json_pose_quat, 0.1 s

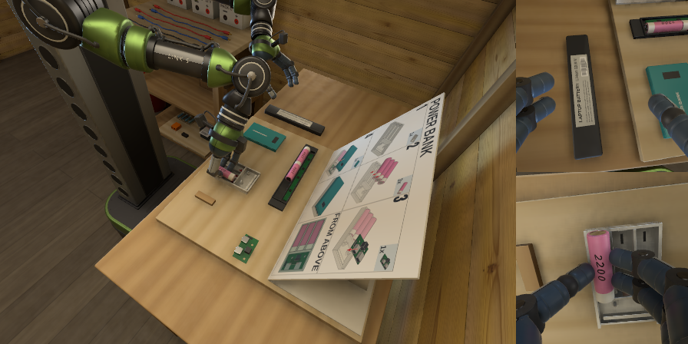R 455 -128 55, -11 0 -99, 1 100 0, 12, tips 0 -15 145, 12 14 147, -12 15 146. L 457 190 120, 69 -14 -71, -21 -98 0, 80, tips 0 49 145, 12 -48 146, -12 -48 147. Base. Camera 695 -467 555, -25 58 -77, 87 48 8
{"right": {"position": [0.455, -0.128, 0.055], "rotation": [0.053, -0.006, -0.999, 0.001], "gripper": 0.012, "thumb": [0.000, -0.015, 0.145], "index": [0.012, 0.014, 0.147], "middle": [-0.012, 0.015, 0.146]}, "left": {"position": [0.457, 0.190, 0.120], "rotation": [0.039, 0.919, -0.096, 0.380], "gripper": 0.080, "thumb": [0.000, 0.049, 0.145], "index": [0.012, -0.048, 0.146], "middle": [-0.012, -0.048, 0.147]}, "base": [0.000, 0.000, 0.000]}

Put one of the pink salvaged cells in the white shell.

{"right": {"position": [0.457, -0.128, 0.053], "rotation": [0.049, -0.007, -0.999, -0.001], "gripper": 0.000, "thumb": [0.000, -0.011, 0.143], "index": [0.012, 0.009, 0.145], "middle": [-0.012, 0.011, 0.145]}}
